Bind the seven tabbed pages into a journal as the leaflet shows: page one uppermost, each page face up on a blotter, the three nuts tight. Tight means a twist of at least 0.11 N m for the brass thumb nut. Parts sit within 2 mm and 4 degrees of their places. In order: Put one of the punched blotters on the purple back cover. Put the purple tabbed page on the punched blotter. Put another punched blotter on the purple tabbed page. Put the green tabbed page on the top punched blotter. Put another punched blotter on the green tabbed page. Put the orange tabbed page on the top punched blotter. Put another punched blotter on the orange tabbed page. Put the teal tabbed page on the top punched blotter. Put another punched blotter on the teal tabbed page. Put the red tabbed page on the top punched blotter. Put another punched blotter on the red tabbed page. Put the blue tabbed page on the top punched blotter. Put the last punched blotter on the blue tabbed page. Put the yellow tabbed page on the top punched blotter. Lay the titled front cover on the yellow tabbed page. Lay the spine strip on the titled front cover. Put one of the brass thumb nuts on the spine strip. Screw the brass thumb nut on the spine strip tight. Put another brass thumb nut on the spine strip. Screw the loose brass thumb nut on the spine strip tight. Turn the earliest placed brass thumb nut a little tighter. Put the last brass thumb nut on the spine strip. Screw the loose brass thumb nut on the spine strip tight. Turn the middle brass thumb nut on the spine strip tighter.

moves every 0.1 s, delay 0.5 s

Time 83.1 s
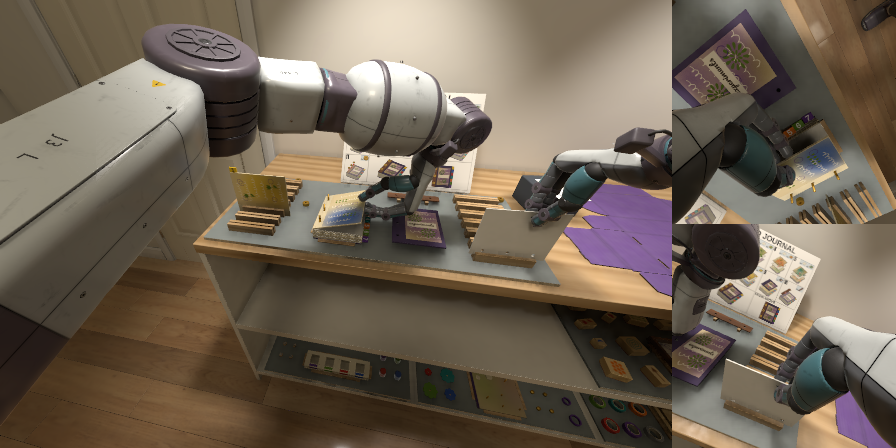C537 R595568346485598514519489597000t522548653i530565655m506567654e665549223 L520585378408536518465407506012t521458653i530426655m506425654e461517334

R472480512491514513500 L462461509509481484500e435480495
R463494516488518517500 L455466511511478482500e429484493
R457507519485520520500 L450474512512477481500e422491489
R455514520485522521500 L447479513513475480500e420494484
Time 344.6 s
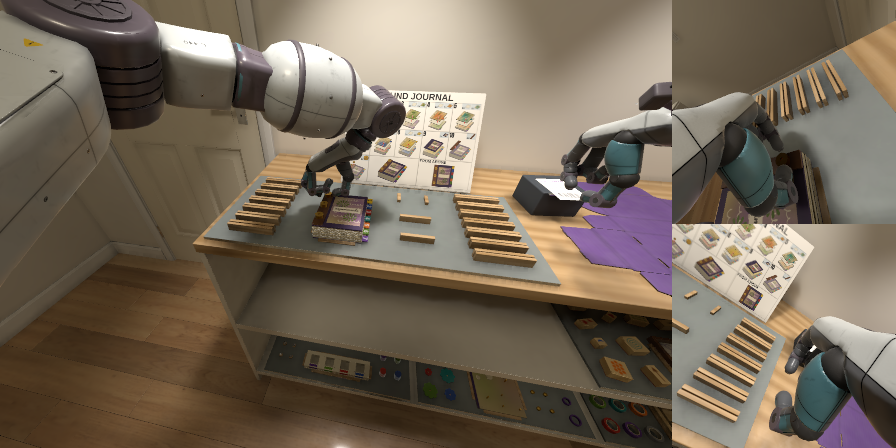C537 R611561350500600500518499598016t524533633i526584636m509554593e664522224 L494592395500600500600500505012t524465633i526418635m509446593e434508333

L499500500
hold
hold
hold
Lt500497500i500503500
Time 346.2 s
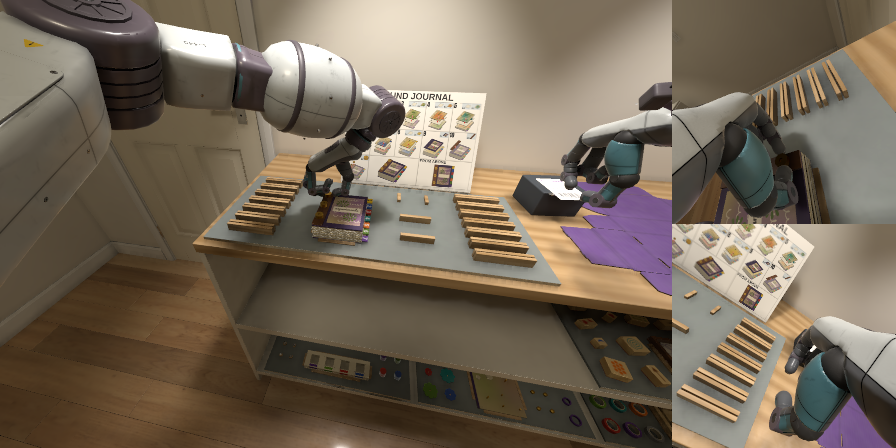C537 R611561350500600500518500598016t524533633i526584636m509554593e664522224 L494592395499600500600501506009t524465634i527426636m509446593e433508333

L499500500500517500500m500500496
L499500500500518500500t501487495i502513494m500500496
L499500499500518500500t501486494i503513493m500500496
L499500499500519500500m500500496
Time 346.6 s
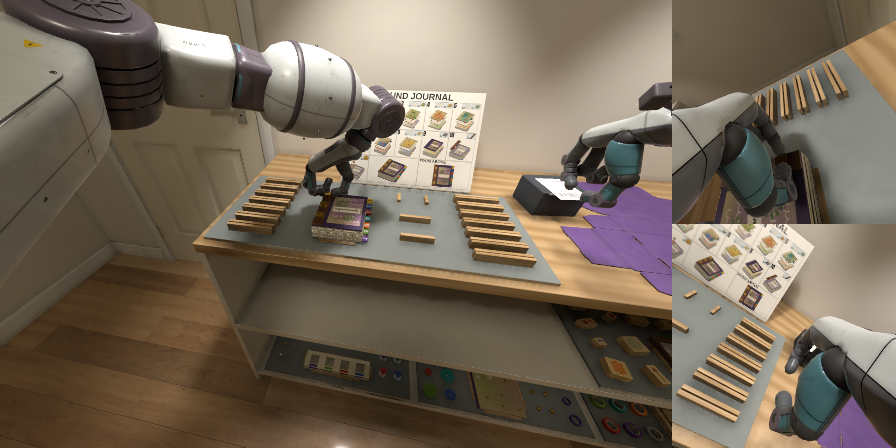C537 R611562350500600500518500598016t524533633i526584636m509554593e664522224 L494592395499600500600501506005t524462632i527427634m509446589e433508333

L498500500500519500500m500500496e485492495
L498500500500518500500m500499497
L499500500500518500500
L499500500500518500500
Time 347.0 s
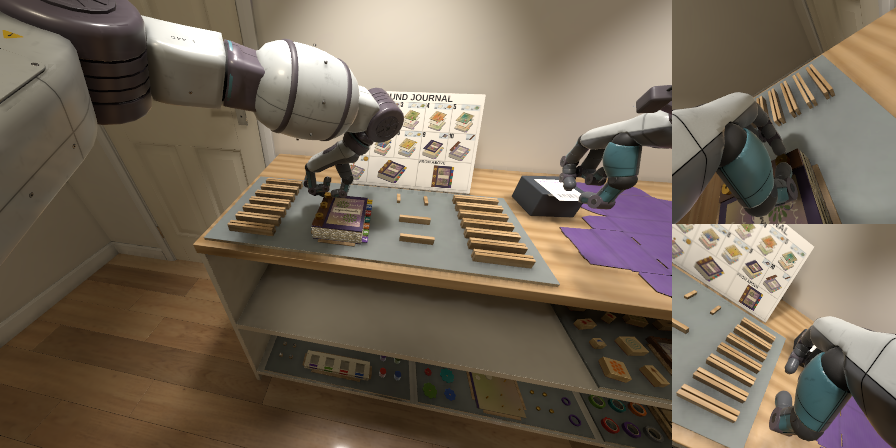C537 R611562350500600500518500598016t524533633i526584636m509554593e664522224 L494592396499600500599501486005t525462633i527428635m509445585e430506332

L499500500500518499500e482494494
L499500500501518499500
L499500500501519500500
L499500501500519500500e474511497
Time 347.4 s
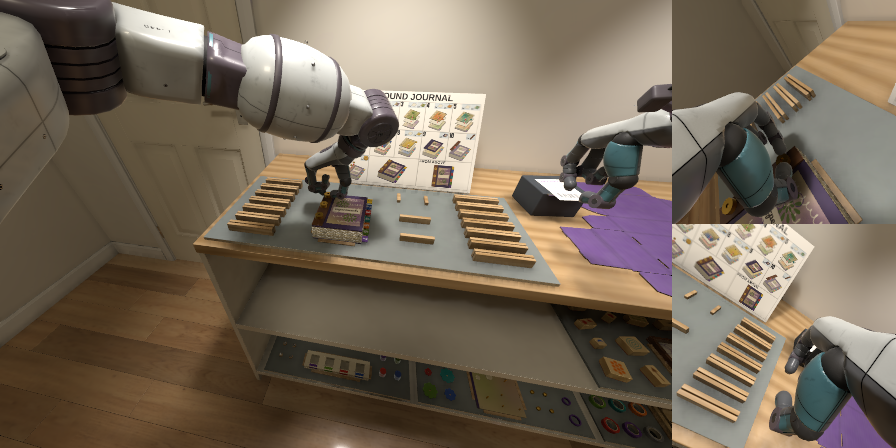C537 R611562350500600500518500598016t524533633i526584636m509554593e664522224 L493592396499600500592501460005t525462633i529428635m509445580e424503330

L499500501500518499500
L499500501500518499500
L499500501500518500500
L499500501500518500500
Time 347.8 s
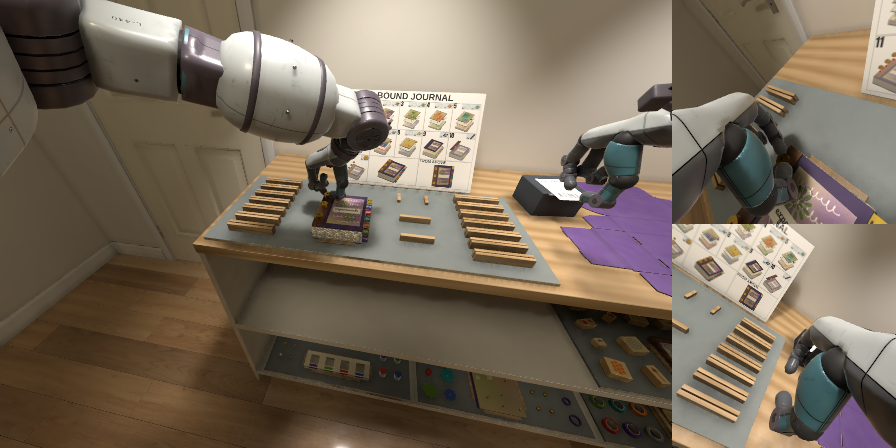C537 R611562350500600500518500598016t524533633i526584636m509554593e664522224 L493592396499600500578501438005t525461633i529428635m509444579e418501328

L499500501500519499500
L499500501500519499500
L499500501500514499500
L500500500500507499500
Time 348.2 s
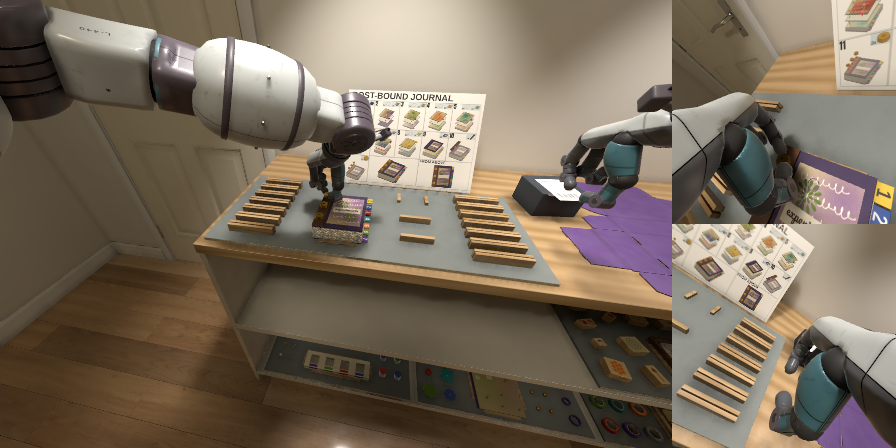C537 R611562350500600500518500598016t524533633i526584636m509554593e664522224 L493592396499600501559501419005t526461633i529428635m509444579e409504326

hold
hold
Lt499487495i501514492m500500499
Lt500490496i501511494
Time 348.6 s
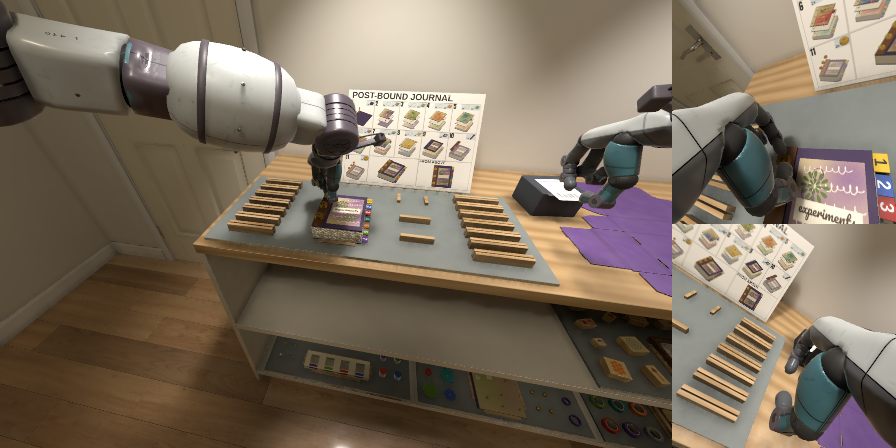C537 R611562350500600500518500598016t524533633i526584636m509554593e664522224 L493592397499600500536501407005t526461633i529428635m509444579e401506324

L500500500500501500500t500497499i501504498m500499500
L499500500t501500500i502500500m500500501
L499500500500502500500t500501500i501499500
L499500501500503500500t500501500i500499500
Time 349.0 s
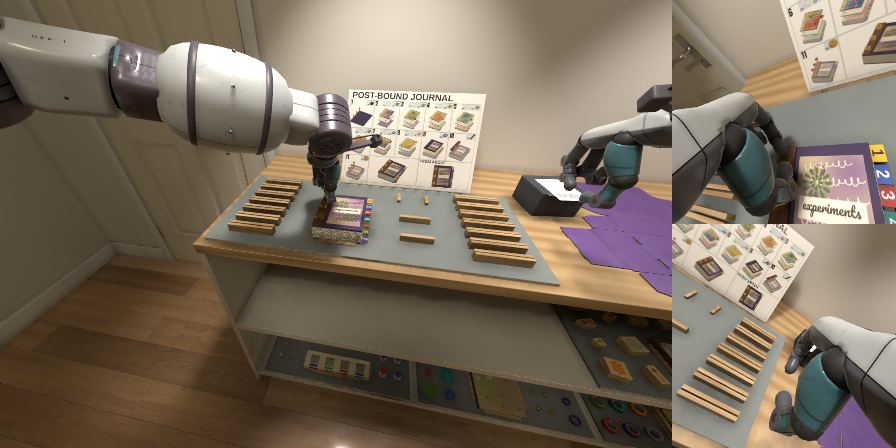C537 R611562350500600500518500598016t524533633i526584636m509554593e664522224 L493592396500600500530501405005t526461633i528427635m509444579e399506323

L500500501500505500500t500501500i500499500
Lt500503500i500497500
L500500499500492500500t499505500i499493500m500501504e508496502
L500500499500477500500t498505500i498494500m500500507
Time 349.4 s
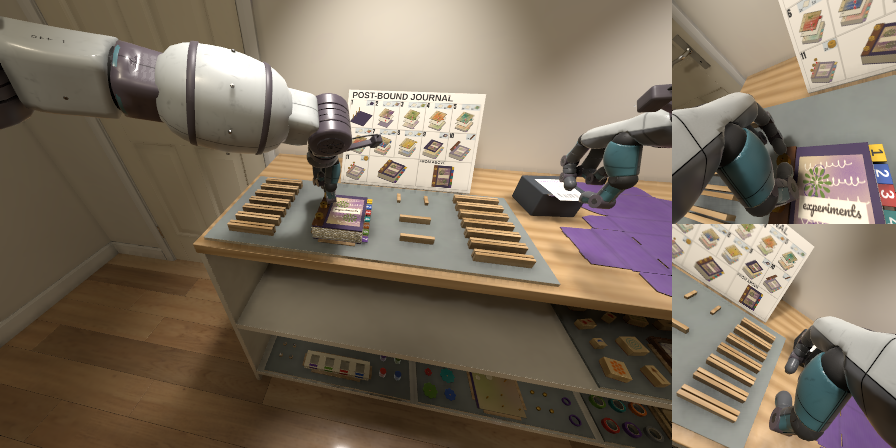C537 R611562350500600500518500598016t524533633i526584636m509554593e664522224 L493592397500600500529501404007t526463633i529427636m509444579e399507323

L502499498500461500500t498501500m500500507e540494513
L503499498499449500500t499498500m500500507
L503499498499443501500t499496500i499499499m500501506e559504518
L503502499499442502500m500501505
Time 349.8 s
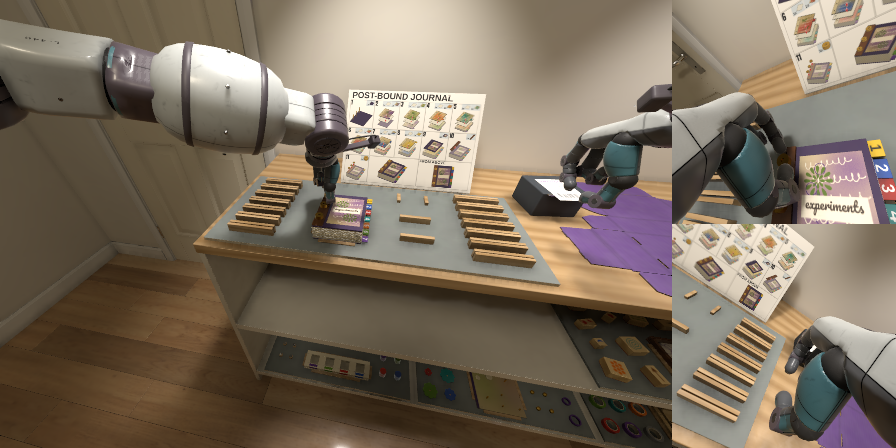C537 R611562350500600500518500598016t524533633i526584636m509554593e664522224 L493592397500600500525501403010t526465633i529424636m509444580e397507323

L502502499500446502500e552510513
L502503499500453502500e545502507
L501500499499470502500
L501499499499488501500
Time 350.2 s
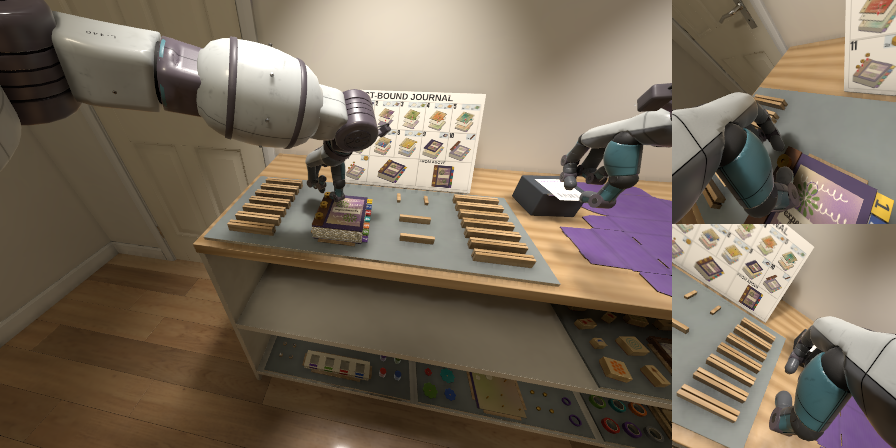C537 R611562350500600500518500598016t524533633i526584636m509554593e664522224 L493591396501600500575499434014t524467633i527419636m509445589e410506327

hold
hold
Li500501500m500500501
L501500500t500496500i500505500
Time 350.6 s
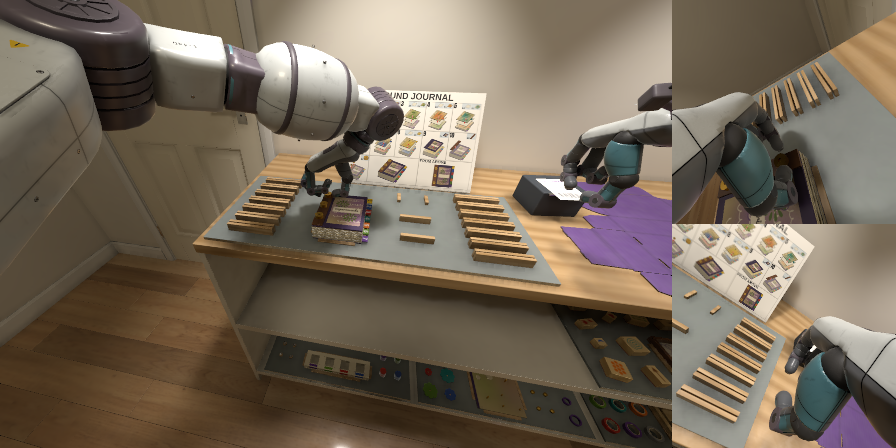C537 R611562350500600500518500598016t524533633i526584636m509554593e664522224 L494592395500600501600500501012t524465633i526418635m509446592e430508332

L502500501
Li500505500
Lt500498500i500505500
hold
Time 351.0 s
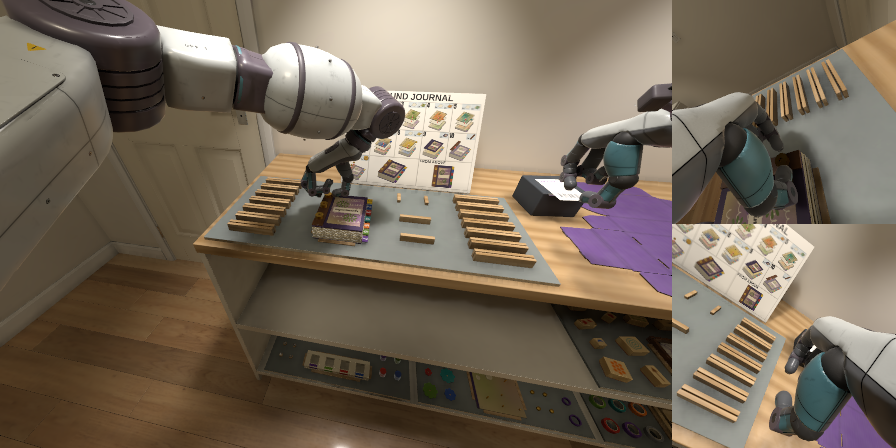C537 R611562350500600500518500598016t524533633i526584636m509554593e664522224 L494592395499600500600501505012t524465633i526418635m509446592e433509333

L500500499t500502500i500501500
Lt501497497i501504497m500500498
Lt501491495i502509495m500501496
Lt502487494i503513493
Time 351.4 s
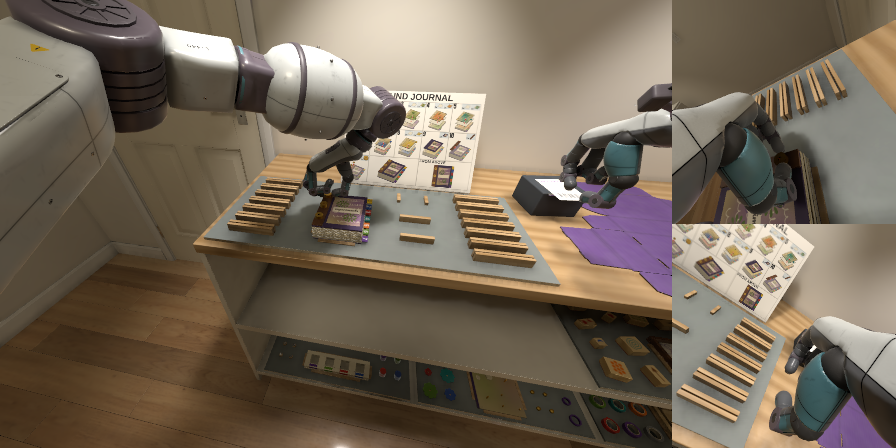C537 R611562350500600500518500598016t524533633i526584636m509554593e664522224 L494592396499600500600501505006t524461634i526424635m509446593e434509333

Li502512494m500500496
Lt501487496i502514494m500500496
L500500500500501500500m500500496
L500500500500507500500m500500496e497494498
L499500500500513500500t502488494m500500496
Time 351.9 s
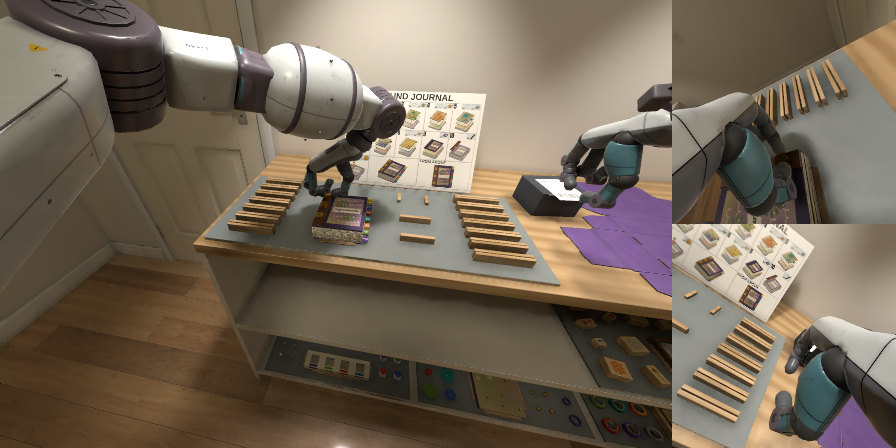C537 R611562350500600500518500598016t524533633i526584636m509554593e664522224 L494592395499600500600501505004t524460632i527426635m509446591e434509333

L499500500500517500500
L498500501500518500500t501488494i503514492m500500496
L498500501500518500500
L498500501500517500500e487493496
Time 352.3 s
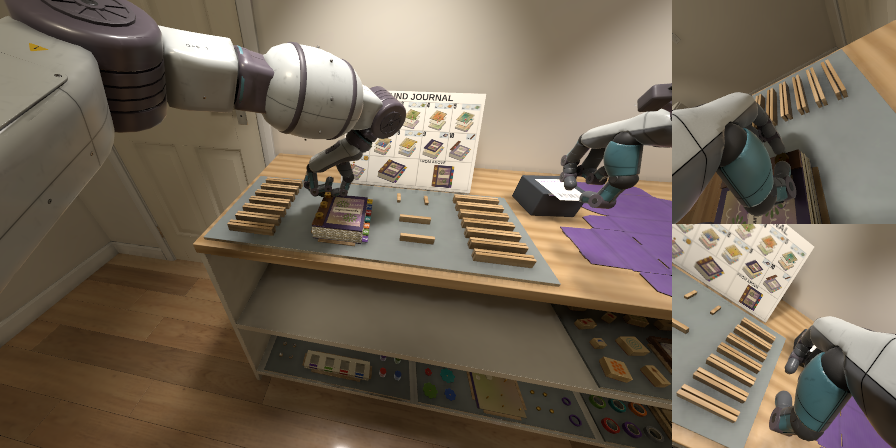C537 R611562350500600500518500598016t524533633i526584636m509554593e664522224 L494592395499600500600501505003t524459633i527426635m509447586e434509333

L498500501501517500500m500498499
L499500501501517500500
L499500501500518500500
L499500501500518499500e484494495
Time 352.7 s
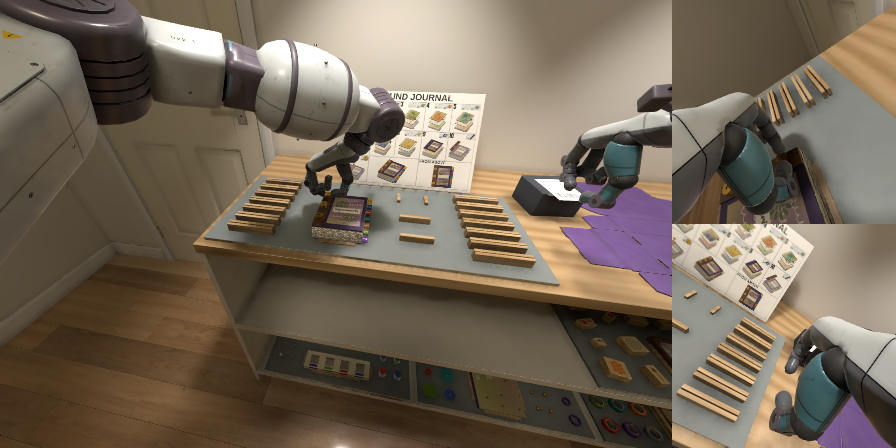C537 R611562350500600500518500598016t524533633i526584636m509554593e664522224 L494592396499600500598501482003t526459633i527426636m509447582e430506332

L499500501500517499500
L499500501500517500500
L499500501500518500500
L499500502500518500500e478505496
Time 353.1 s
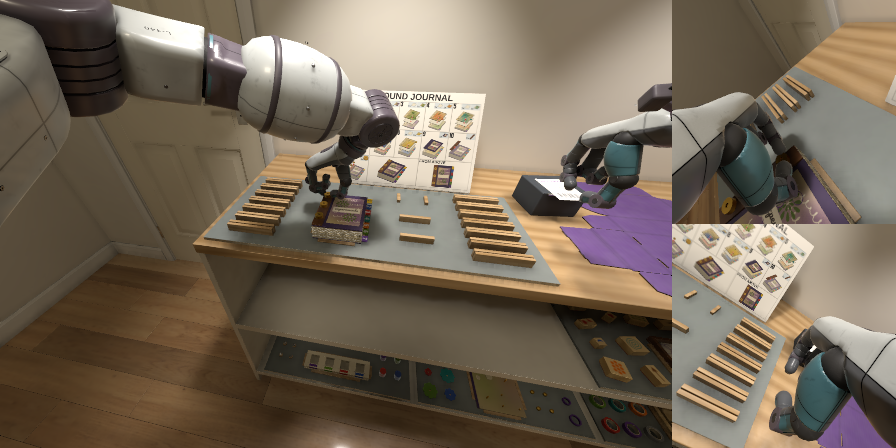C537 R611562350500600500518500598016t524533633i526584636m509554593e664522224 L494592396499600501591502459004t526460633i527427636m509445579e424504330

L499499502500515500500e478512498
L499499501501513499500
L499500501501512499500
L500499501500512500500
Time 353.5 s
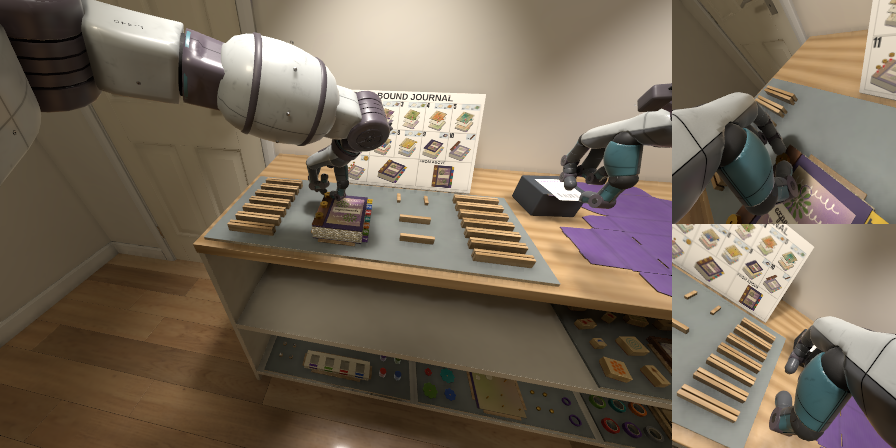C537 R611562350500600500518499598016t524533633i526584636m509554593e664522224 L494592396499600500578501437004t526460633i527427635m509445579e418502328

L500499502500512500500
L500499502500511500500
L499499501500509500500t498487494m500500499
L500500501500506499500
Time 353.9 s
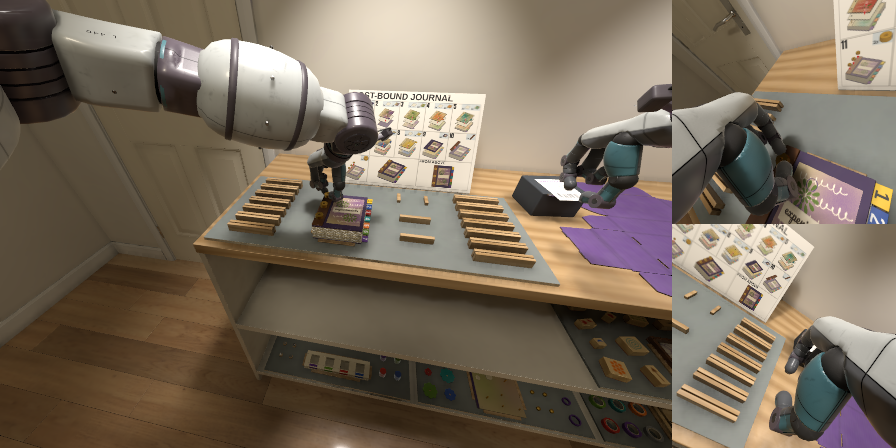C537 R611562350500600500518500598016t524533633i526584636m509554593e664522224 L494592396499600500562501421004t526460633i527427635m509445579e410505327

L500500501500504499500
L499499501500504500500
L499500501500504500500
L500500501501504500500
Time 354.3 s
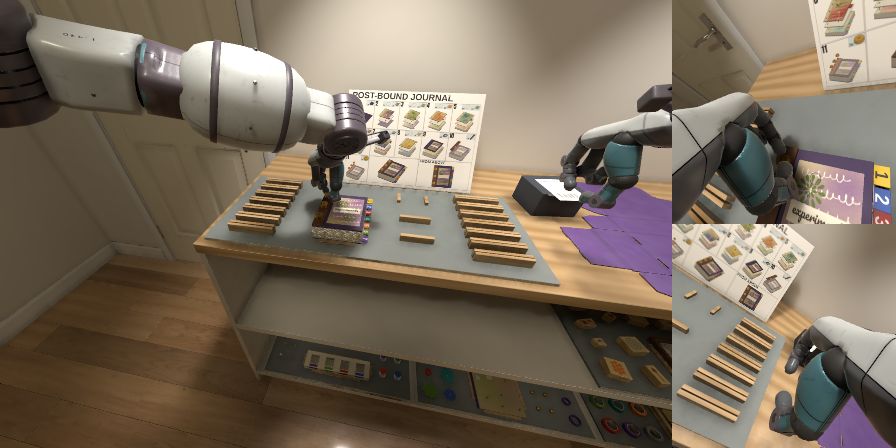C537 R611562350500600500518500598016t524533633i526584636m509554593e664522224 L494592396499600501548501412004t526460633i527427635m509445579e405506326

L500500501501507500500e494498497
L500500501500510500500
hold
L499500501500503499500
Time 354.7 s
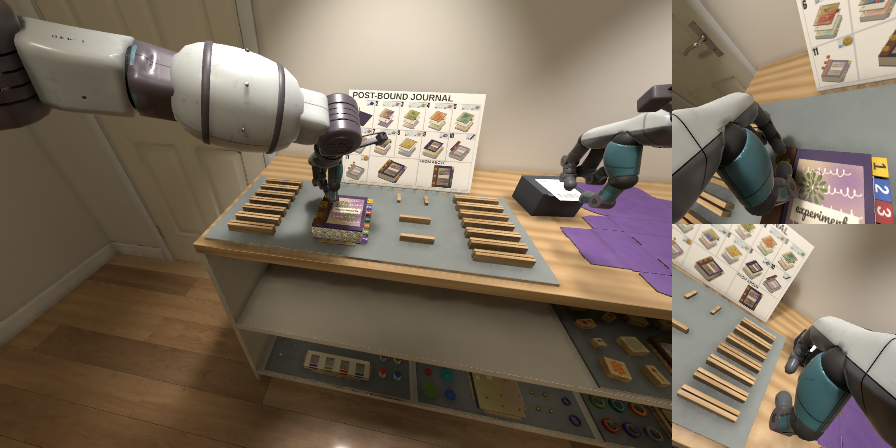C537 R611562350500600500518500598016t524533633i526584636m509554593e664522224 L494592397499600500541501409004t526460633i527427635m509445578e403506325

hold
hold
Lt499490495i501510494
L499500501500501500500t500496498i501504498
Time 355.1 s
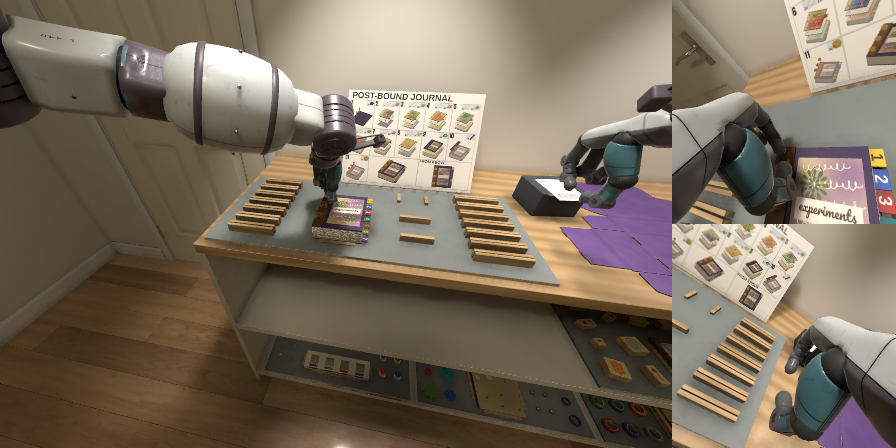C537 R611562350500600500518499598016t524533633i526584636m509554593e664522224 L494592397499600501532501405004t525460633i527427635m509445578e400506324

L499500501500502500500t500501500i501500500
L499499501500503500500i500499500
L500500501500505500500t500501500i500498500
L500500500
L500500499500492500500t500503500i500497500
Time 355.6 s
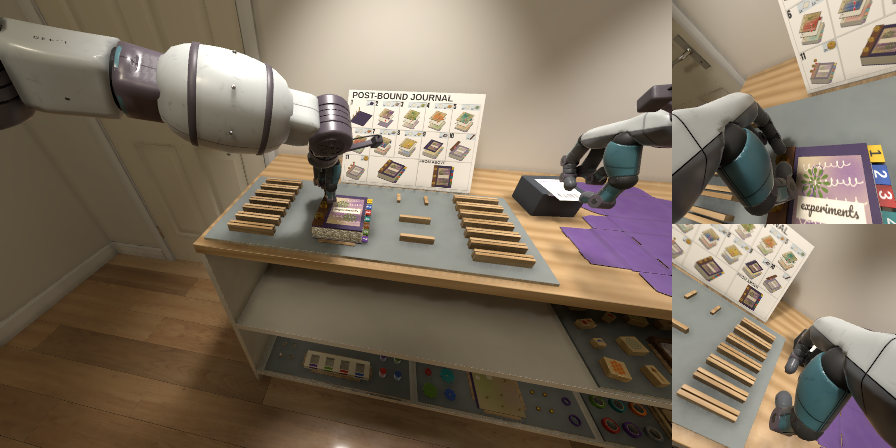C537 R611562350500600500518500598016t524533633i526584636m509554593e664522224 L494592397500600501529501404004t525460633i527427635m509445578e399507324

L501500499499477500500t499506501i499493500m500501504e524495508
L502500499499461500500t499505500m500500507
L503499498499449501500t499501500i499496500m500500507e553496516
L503500498500443501500t499498499m500500508
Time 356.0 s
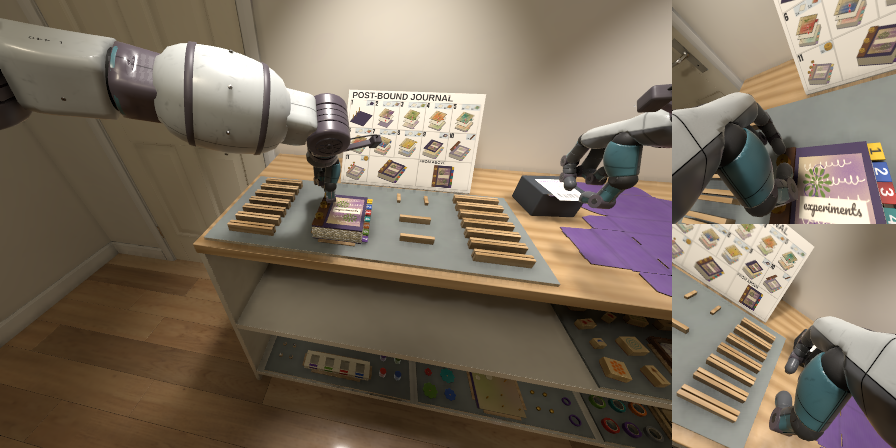C537 R611562350500600500518500598016t524533633i526584636m509554593e664522224 L494592397500600501525501403007t526463634i527426635m509445578e398507323

L503501498500442502500m500500507e557510516
L501503498499445502500m500501506e551512513
L502502499499452502500t500499500e547502507
L502500500499470501500m500500502
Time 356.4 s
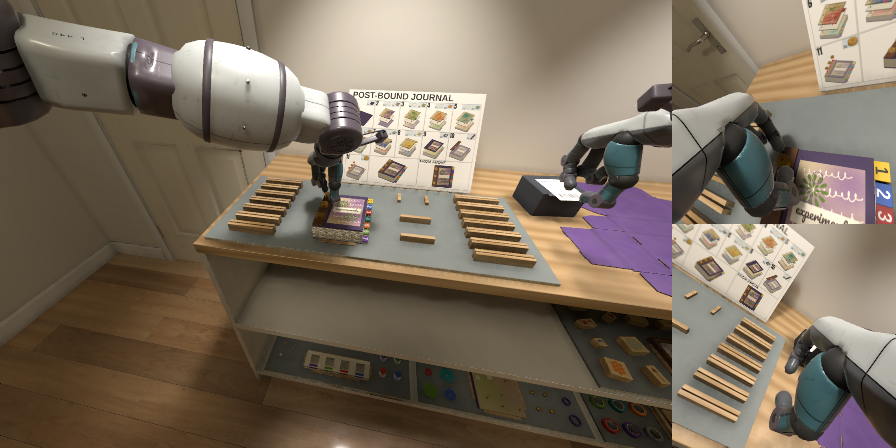C537 R611562350500600500518500598016t524533633i526584636m509554593e664522224 L494591397501600500552500415014t525467634i526420635m509445582e406506326

hold
L500499499500498501500
hold
hold
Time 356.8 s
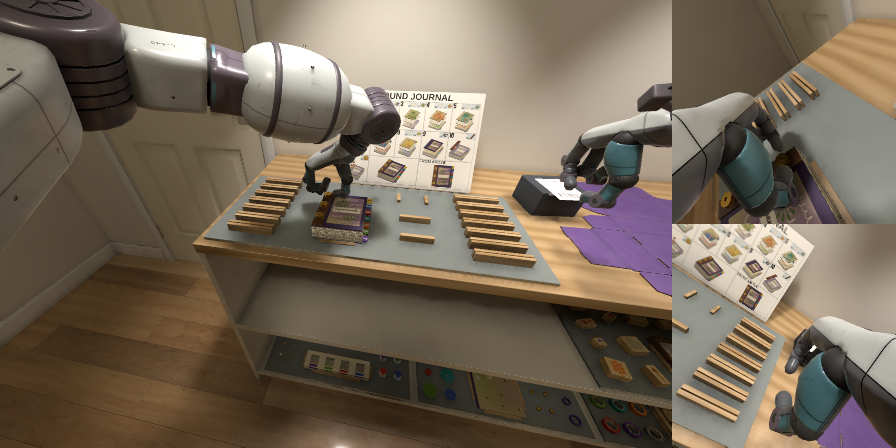C537 R611562350500600500518500598016t524533633i526584636m509554593e664522224 L494592396500600501598500479013t524466633i526419635m509445591e426509332

hold
hold
hold
L500501501
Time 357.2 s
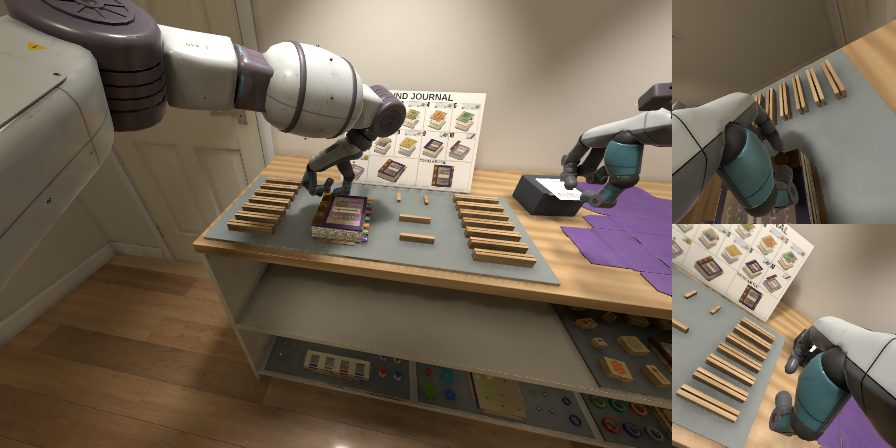C537 R611562350500600500518500598016t524533633i526584636m509554593e664522224 L495592396499600500600501505013t524465633i526419635m509446593e434509333

hold
hold
hold
Lt500499500i500502500
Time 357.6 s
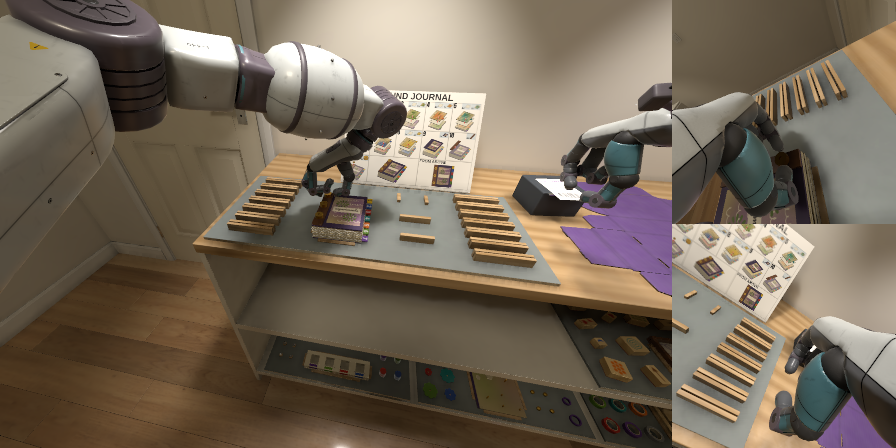C537 R611562350500600500518500598016t524533633i526584636m509554593e664522224 L495592396499600500600501505013t524465633i526419635m509446593e434509333

L499499499t500495500i501505500
L498499499
L499499499i501505500
Lt500503500i500505500
Li499500500
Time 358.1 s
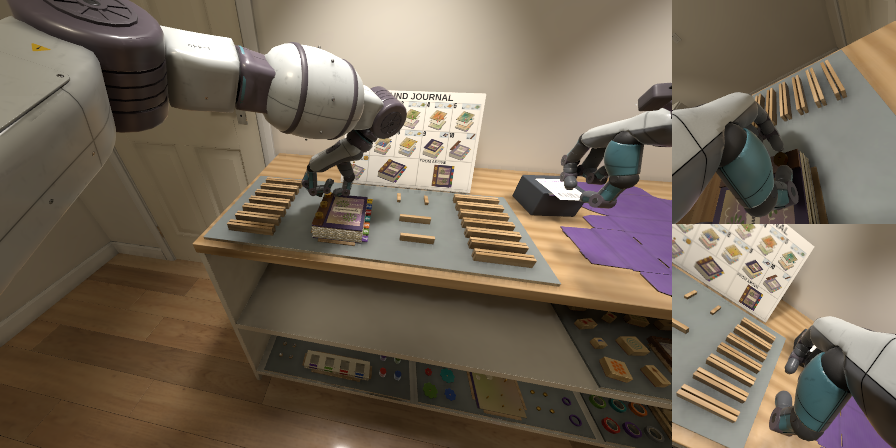C537 R611562350500600500518500598016t524533633i526584636m509554593e664522224 L495592396499600500600501505013t524465633i526419635m509446593e434509333

Lt500497498i500504498m500500498
Lt501490496i502509495m500501496
L500500499t501486494i502513493
Lm500500496
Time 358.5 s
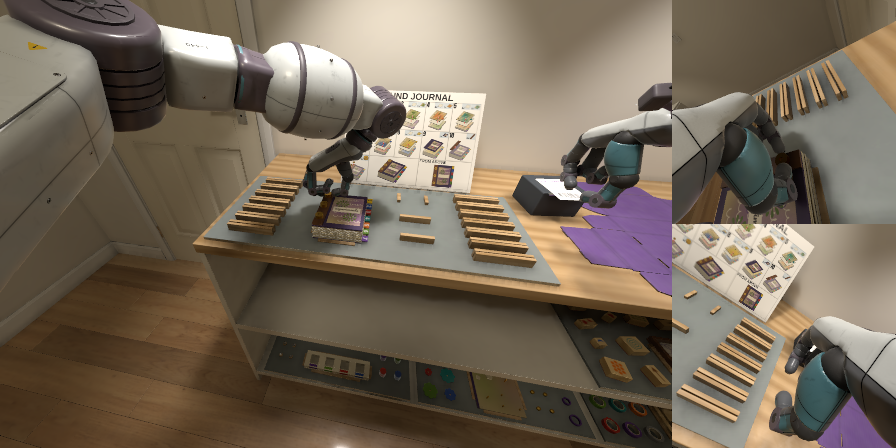C537 R611562350500600500518500598016t524533633i526584636m509554593e664522224 L494592395499600500600501505006t524462634i527424636m509446593e434509333

Lt501487495i502513494m500500496
L500500500m500500496
L500500500500501500500t501487495m500500496
L500500500500505500500m500500496
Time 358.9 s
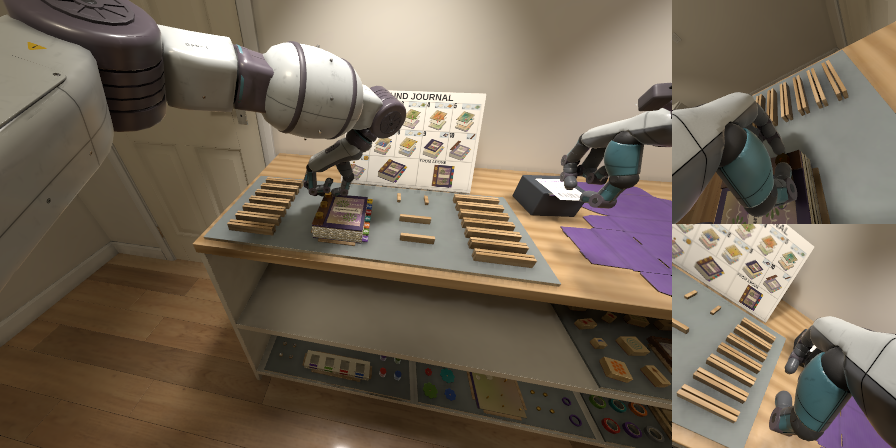C537 R611562350500600500518500598016t524533633i526584636m509554593e664522224 L494592395499600500600501505004t525461632i527426635m509446590e434509333

L500501500500509500500
L499501500500511500500m500500496
L499501500500511500500e494492497
L499501500500512500500
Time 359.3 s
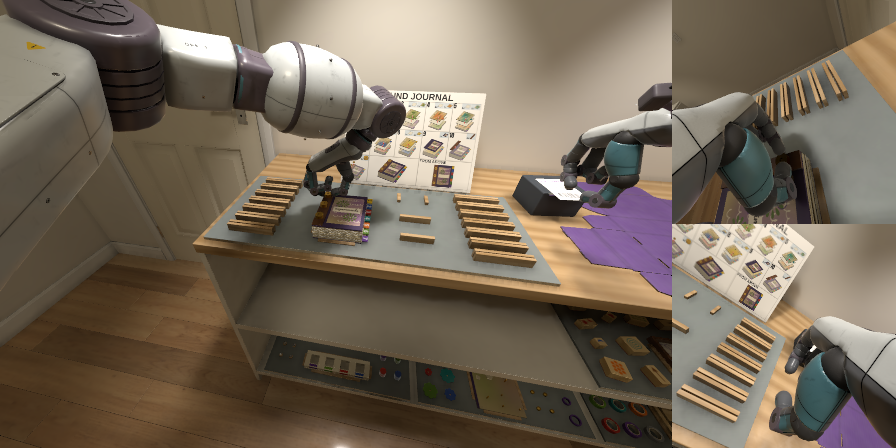C537 R611562350500600500518500598016t524533633i526584636m509554593e664522224 L494592395499600500600501505004t524461633i527427635m509446586e434509333

L499501500500512500500t500487494m500498498
L499501500500511500500
L499501501500511500500
L499500501500508500500
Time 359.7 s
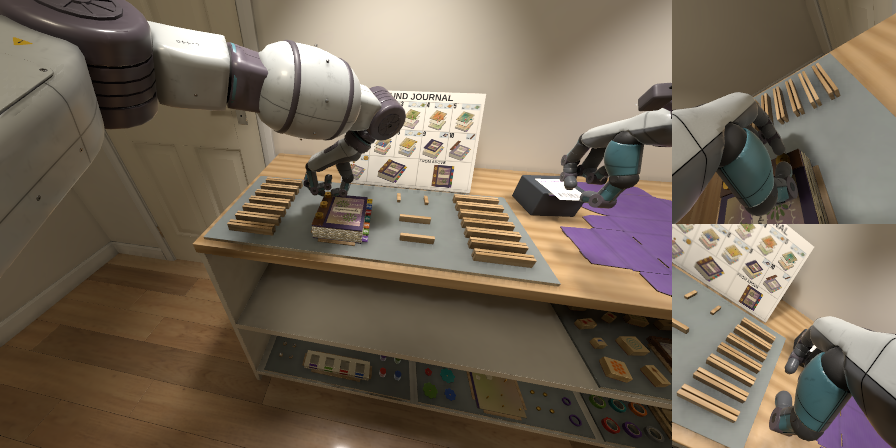C537 R611562350500600500518500598016t524533633i526584636m509554593e664522224 L494592395499600500600501493004t525461633i527427635m509446581e431508332

L499500501500505500500
L499501501500504500500
L499501501500504500500t499489495
L499501501500504500500t499487494i503514492
